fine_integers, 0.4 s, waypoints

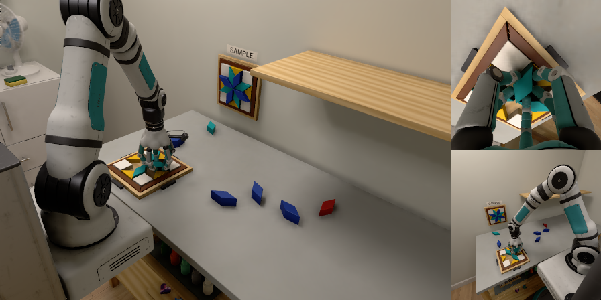R 438 244 44, 0 1 -100, -98 20 0, 35, tips 0 -28 146, 28 -9 146, 12 16 146, -16 23 146, -28 -10 147. Base. Camera -145 -577 722, 64 56 -52, 68 -74 4
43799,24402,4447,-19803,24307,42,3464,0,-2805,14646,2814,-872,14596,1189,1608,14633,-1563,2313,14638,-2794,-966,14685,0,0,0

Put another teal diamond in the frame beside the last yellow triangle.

43884,24341,4260,-19796,24298,40,3436,0,-2905,14646,2816,-870,14597,1194,1614,14640,-1565,2318,14642,-2797,-967,14686,1,7,-1
